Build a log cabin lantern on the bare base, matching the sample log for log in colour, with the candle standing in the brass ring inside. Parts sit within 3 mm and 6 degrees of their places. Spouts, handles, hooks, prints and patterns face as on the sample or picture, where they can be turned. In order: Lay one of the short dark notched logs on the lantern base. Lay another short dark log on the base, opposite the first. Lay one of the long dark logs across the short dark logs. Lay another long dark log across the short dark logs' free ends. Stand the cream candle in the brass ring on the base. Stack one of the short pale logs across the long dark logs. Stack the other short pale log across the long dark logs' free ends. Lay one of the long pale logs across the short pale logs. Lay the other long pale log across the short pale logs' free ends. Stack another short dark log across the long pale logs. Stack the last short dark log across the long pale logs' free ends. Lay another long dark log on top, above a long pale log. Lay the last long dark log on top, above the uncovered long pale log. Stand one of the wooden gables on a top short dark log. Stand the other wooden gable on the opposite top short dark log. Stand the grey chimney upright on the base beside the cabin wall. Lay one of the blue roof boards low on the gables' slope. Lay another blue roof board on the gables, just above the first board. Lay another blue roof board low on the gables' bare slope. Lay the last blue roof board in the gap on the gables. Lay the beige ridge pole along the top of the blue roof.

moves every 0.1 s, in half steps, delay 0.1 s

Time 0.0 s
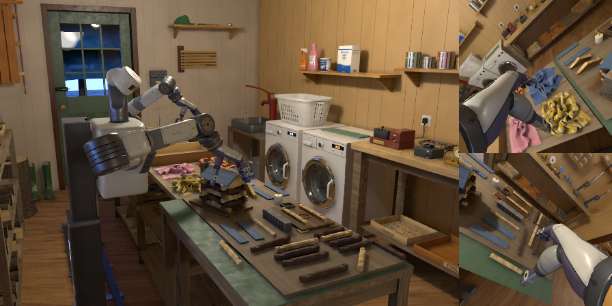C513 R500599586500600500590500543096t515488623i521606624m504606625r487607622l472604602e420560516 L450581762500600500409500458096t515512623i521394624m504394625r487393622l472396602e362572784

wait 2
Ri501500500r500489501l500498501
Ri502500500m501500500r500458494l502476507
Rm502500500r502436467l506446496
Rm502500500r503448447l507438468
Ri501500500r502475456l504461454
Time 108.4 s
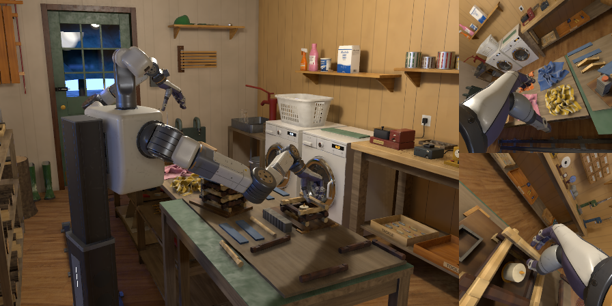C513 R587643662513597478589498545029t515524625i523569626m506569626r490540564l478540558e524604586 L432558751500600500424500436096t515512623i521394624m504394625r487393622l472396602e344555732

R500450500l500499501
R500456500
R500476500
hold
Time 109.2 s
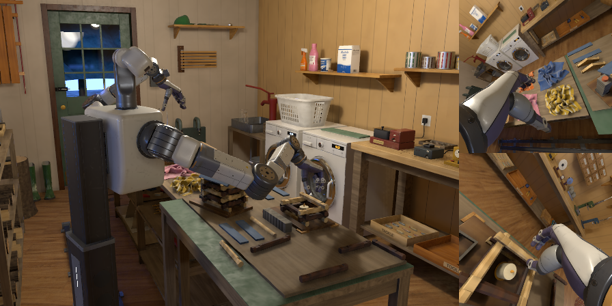C513 R587633662513597478589498545029t515524625i523569626m506569626r490540566l478539560e526601586 L432558751500600500424500436096t515512623i521394624m504394625r487393622l472396602e344555732

R500476500e502472499 L500476500e502478501
R500464500e500460500 L500466500e500464500
R498456499e500456500 L500454500e500456500
R498446499e502452501 L500444500e504452501
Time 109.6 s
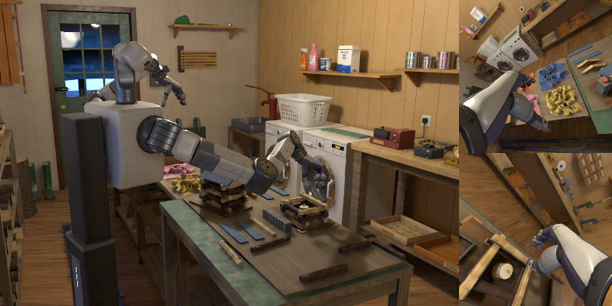C513 R587628662513597478590498545029t515524625i523569626m506569626r490540566l478539560e526596586 L432553751500600500424500436096t515512623i521394624m504394625r487393622l472396602e344551733

R501446498e502454501 L500446500e504454501
R500452500e501454502 L500452500e502456501
R500458500e499456502 L500458500e498456499
R500454500e499454502 L500454500e500454500
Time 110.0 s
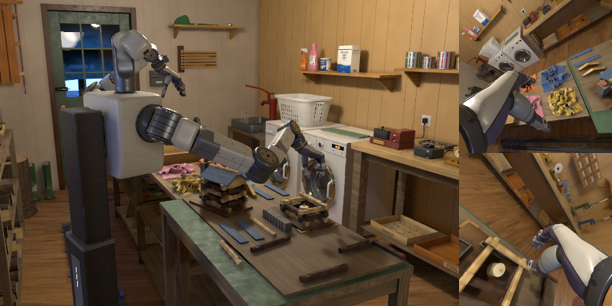C513 R587617662513597477590498545029t515524625i523569626m506569626r490540566l478539560e527586586 L432542751500600500424500436096t515512623i521394624m504394625r487393622l472396602e345541733

R500452500e499452502 L500454500e500452500
R500456500e500452500 L500456500e498454499
R500454500e500452500 L500454500e498454499
R500452500e500452500 L500452500e500452500
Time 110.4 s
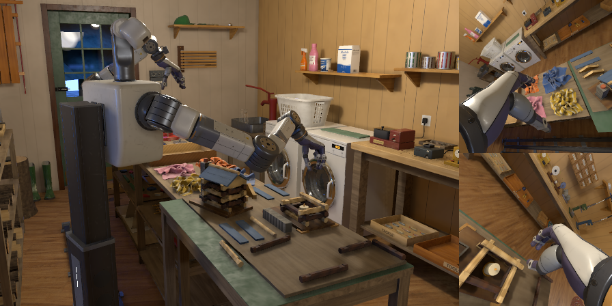C513 R587607662513597478589498545029t515524625i523569626m506569626r490540566l478539560e526577586 L432532751500600500424500436096t515512623i521394624m504394625r487393622l472396602e345532733

R500452500e499452502 L500452500e500452500
R500452500e499452502 L500452500e500452500
R500454500e500452500 L500452500e500452500
R500454500e500452500 L500454500e498452499
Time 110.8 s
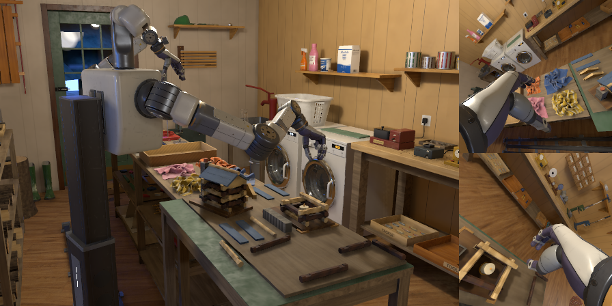C513 R587597662513597478589498545029t515524625i523569626m506569626r490540566l478539560e526567586 L432522751500600500424500436096t515512623i521394624m504394625r487393622l472396602e345522733

R500460500e500454500 L500460500e496454499
R500472500e498464499 L500472500e494462498
R500486500e500480500 L500484500e496478499
L500496500
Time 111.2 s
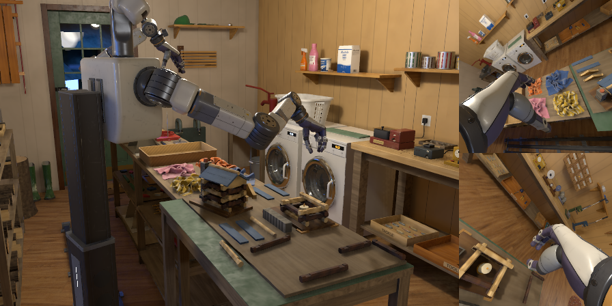C513 R587590662513597478590498545029t515524625i523569626m506569626r490540566l478539560e526557586 L432515751500600500424500436096t515512623i521394624m504394625r487393622l472396602e344513733

hold
R500498500
hold
hold
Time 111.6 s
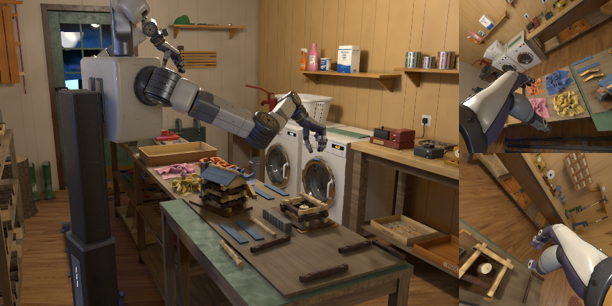C513 R587590662513597478589498545029t515524625i523569626m506569626r490540566l478539560e526557586 L432515751500600500424500436096t515512623i521394624m504394625r487393622l472396602e344512733

R489508489
R474518474
R458530455501502502500
R445538443503502503500
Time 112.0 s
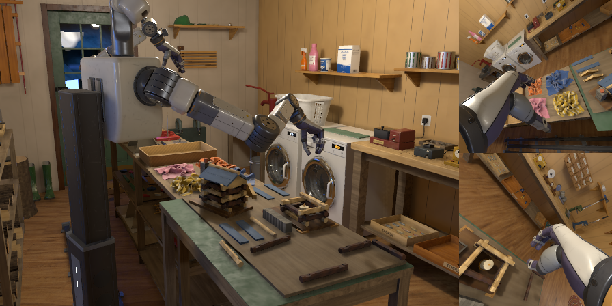C513 R583592659513597478590498545029t515524625i523569626m506569626r490540566l478539560e526559583 L432515751500600500424500436096t515512623i521394624m504394625r487393622l472396602e344512733

R436548432503502503500
R430550429503502503500
R429550428
R428552430501502502500e475518410
